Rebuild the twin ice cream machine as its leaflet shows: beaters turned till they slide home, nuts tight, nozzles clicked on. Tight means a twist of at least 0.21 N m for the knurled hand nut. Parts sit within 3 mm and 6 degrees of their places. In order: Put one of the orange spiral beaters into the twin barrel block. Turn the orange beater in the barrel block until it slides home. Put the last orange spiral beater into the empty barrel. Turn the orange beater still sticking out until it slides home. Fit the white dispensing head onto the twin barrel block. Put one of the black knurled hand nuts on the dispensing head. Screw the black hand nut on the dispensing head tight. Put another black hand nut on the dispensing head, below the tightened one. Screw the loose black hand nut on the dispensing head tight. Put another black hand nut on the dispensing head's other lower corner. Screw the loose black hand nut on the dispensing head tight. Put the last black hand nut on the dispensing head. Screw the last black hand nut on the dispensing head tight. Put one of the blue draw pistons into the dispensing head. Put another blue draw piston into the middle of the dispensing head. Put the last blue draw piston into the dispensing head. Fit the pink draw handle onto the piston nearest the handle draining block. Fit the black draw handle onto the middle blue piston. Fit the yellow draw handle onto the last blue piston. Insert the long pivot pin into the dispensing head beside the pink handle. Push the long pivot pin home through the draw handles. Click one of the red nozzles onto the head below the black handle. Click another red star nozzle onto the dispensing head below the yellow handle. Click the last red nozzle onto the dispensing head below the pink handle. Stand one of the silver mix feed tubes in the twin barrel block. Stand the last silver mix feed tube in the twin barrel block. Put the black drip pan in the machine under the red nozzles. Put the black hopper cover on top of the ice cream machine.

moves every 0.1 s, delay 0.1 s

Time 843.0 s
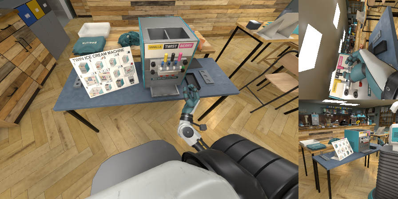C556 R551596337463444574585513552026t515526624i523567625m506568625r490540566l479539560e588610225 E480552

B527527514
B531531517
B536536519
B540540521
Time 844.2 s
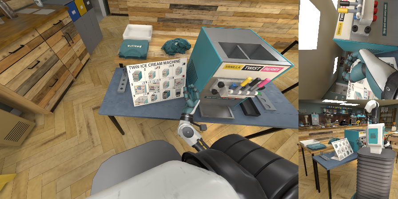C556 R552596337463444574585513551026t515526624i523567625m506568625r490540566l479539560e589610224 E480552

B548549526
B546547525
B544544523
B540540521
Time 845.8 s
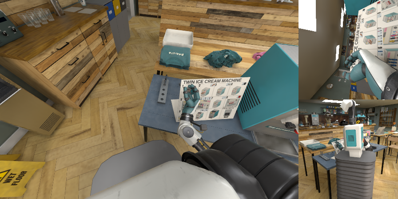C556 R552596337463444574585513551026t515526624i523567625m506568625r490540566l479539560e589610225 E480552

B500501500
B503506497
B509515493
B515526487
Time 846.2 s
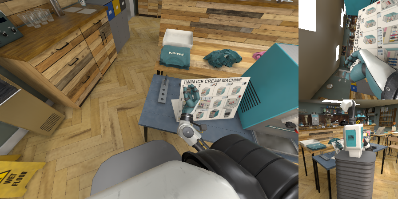C556 R551596337463444574585513552026t515526624i523567625m506568625r490540566l479539560e587610225 E480552

B520537483
B525545479
B529551476
B532555473
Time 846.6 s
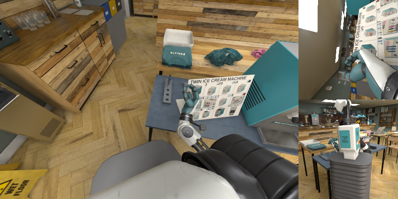C556 R551596337463444574585512552026t515526624i523567625m506568625r490540566l479539560e588611225 E480552

B533556473
B533556473
B530552475
B527547477
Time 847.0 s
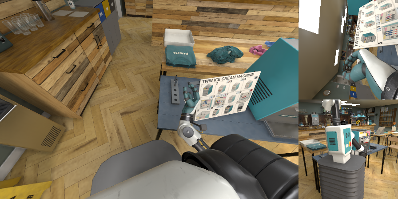C556 R552596337463444574585512551026t515526624i523567625m506568625r490540566l479539560e591610224 E480552

B522540481
B517531485
B511520490
B505508496
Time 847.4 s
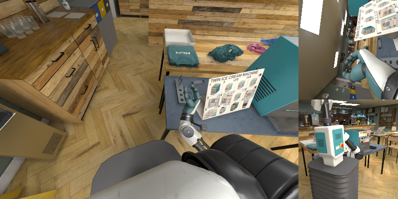C556 R553596337463444574585512551026t515526624i523567625m506568625r490540566l479539560e592610225 E480552

hold
hold
hold
hold
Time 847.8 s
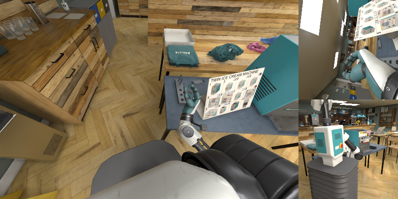C556 R552596337463444574585513551026t515526624i523567625m506568625r490540566l479539560e589610225 E480552

hold
hold
hold
hold
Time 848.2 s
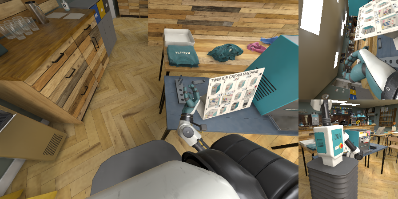C556 R552596337463444574585513551026t515526624i523567625m506568625r490540566l479539560e590610224 E480552

R494497512504496498500
R487495526508492495500
R481493544510487491500
R477493557510483488500
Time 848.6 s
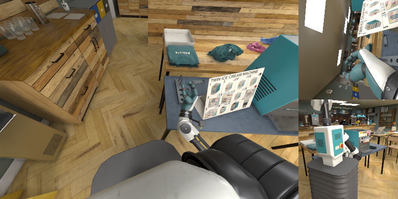C556 R547595346453440565580503560026t515526624i523567625m506568625r490540566l479539560e587615233 E480552

R477494564507483486500
R479496565503485485500
R483497566499487485500
R487499566495490485500
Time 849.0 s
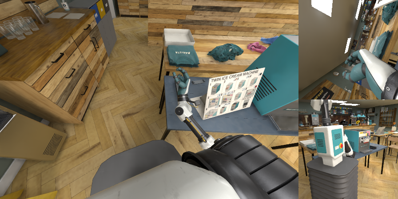C556 R538593371429448548563484576026t515526624i523567625m506568625r490540566l479539560e581620254 E480552

R490503566490493483500
R492507562487496482500
R495510548487498485500e487496536
R497512531489500488500e484501522
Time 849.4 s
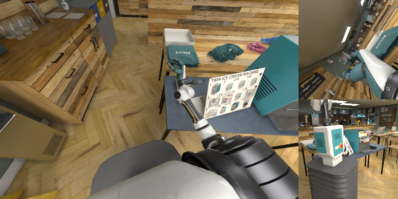C556 R535596394417472548553483583026t515526624i523567625m506568625r490540566l479539560e575619272 E480552

R497513520490501490500e487501514
R497511518491501491500
R498509518491501491500
R499510519491501490500
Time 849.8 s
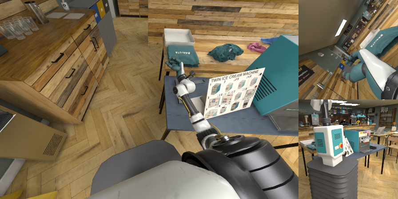C556 R534602402415489551552487584026t515526624i523567625m506568625r490540566l479539560e572619278 E480552

R502512525488503486500
R505515530486506482500
R508519530482507479500
R511524524480508477500
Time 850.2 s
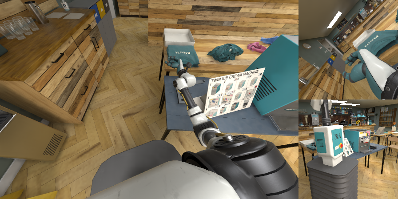C556 R536610414419518555555491583026t515526624i523567625m506568625r490540566l479539560e567617287 E480552

R514525517479508477500
R516525511480509477500
R518523506479509477500
R520520501479509478500
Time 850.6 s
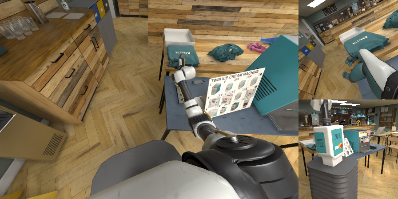C556 R543622419437557553562496578026t515526624i523567625m506568625r490540566l479539560e561613295 E480552

R523515496478510478500
R525512491478511479500
R526507486477512480500
R526504482477512481500
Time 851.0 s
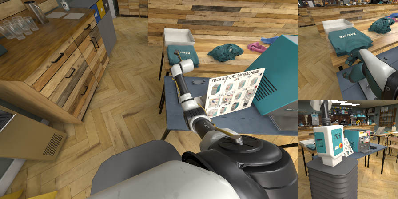C556 R554629416464585538572499569026t515526624i523567625m506568625r490540566l479539560e555610302 E480552

R525498478477513482500
R523494474477514483500
R519489473479513485500
R514488475482512488500
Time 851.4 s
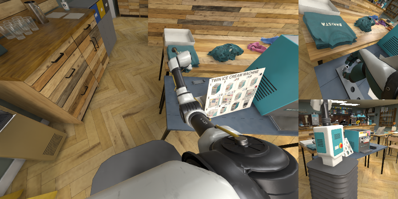C556 R565629406490599514584501555026t515526624i523567625m506568625r490540566l479539560e550605308 E480552

R509489480487509491500
R506491486491507494500
R503495492495503497500
hold
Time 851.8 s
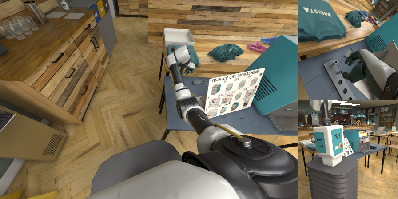C556 R568626400500600500589500546026t515526624i523567625m506568625r490540566l479539560e547602311 E480552

R499498498
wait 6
R500497498
hold
hold
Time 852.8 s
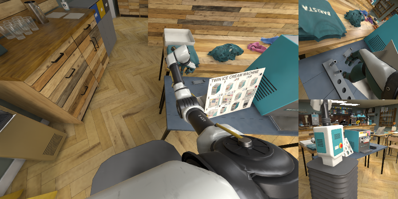C556 R568625399500600500589500547026t515526624i523567625m506568625r490540566l479539560e547602311 E480552

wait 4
R500503498
R500510497
R499518497
R499522497
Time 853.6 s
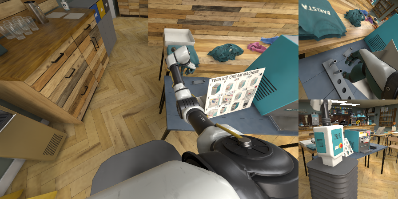C556 R569628399500600500589500547026t515526624i523567625m506568625r490540566l479539560e547604309 E480552

R499521497
R500518498
R499514499
R500513498
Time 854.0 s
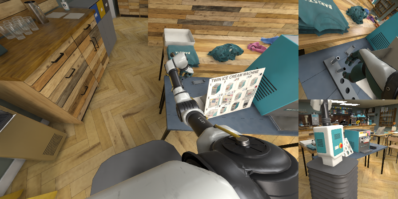C556 R568637399500600500588500547026t515526624i523567625m506568625r490540566l479539560e547606307 E480552

R500510499
R500506499
R499502499
hold
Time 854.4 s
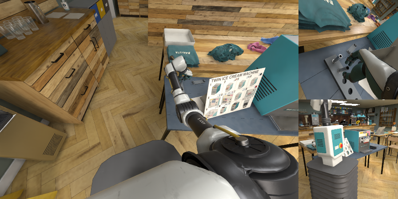C556 R568641399500600500589500547026t515526624i523567625m506568625r490540566l479539560e547607307 E480552

hold
hold
Rt500506500i500496501m500496501
hold
Rt500506500i500495500m500495500
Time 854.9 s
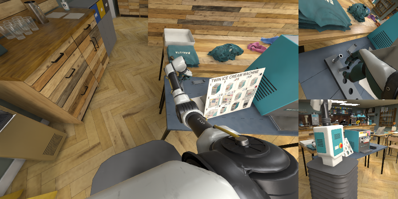C556 R568642399500600500589500547019t515530625i523565626m506565626r490540566l479539560e547607307 E480552

Rt500505500i500493500m500494500
Rt500504500i500493500m500494500
Rt500505500i500494500m500495500
Rt500505500i500493500m500494500
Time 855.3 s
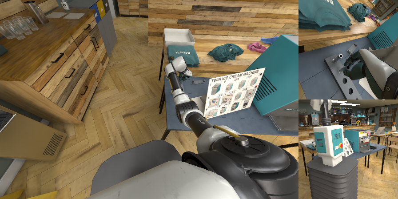C556 R568642399500600500589500547008t515535625i523558626m506559626r490540566l479539560e547607307 E480552

Rt500502499i500497499m500498499
Rt500506498i499496498m500497498r500500499l500500499
Rt501512496i499496497m500496497r500500497l501500497
Rt501513495i499495497m500495497
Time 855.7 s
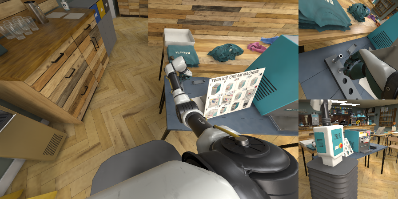C556 R568642399500600500589500547006t515535625i524556626m506557625r490540565l479539559e547607307 E480552

Rt501512496r500500497l501501497
Ri499493498m500494497r500500497l501500497
Rr500500497l500500498
Rr500500497l500500498
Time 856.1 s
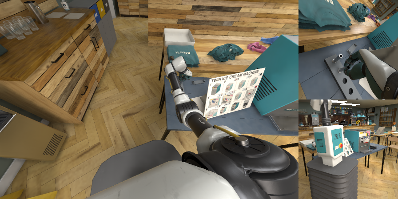C556 R568642399500600500589500547005t515536624i524555625m506558625r490540561l479539555e547607307 E480552

hold
Rt501512496r500501497l500501498
R500497499
R500493499
R500487499r499501498l500501499
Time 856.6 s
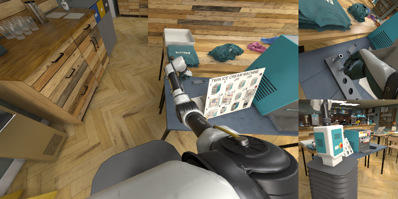C556 R568642399500600500589500547005t515536624i524555625m506558625r490541558l479540553e547606307 E480552

R499478499
R500470499
R503457501501498500500t502512496r500502499l500501499
R506446502502495500500
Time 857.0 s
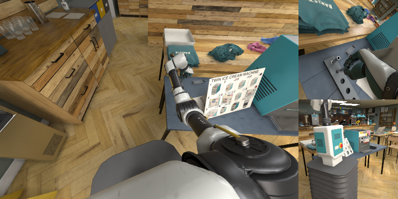C556 R569633399500600500588500547005t515536624i524555625m506558625r490542556l478541552e548604309 E480552

R507437504503493501500
R508434504503493500500
R508433505503493500500
R508433504503493500500
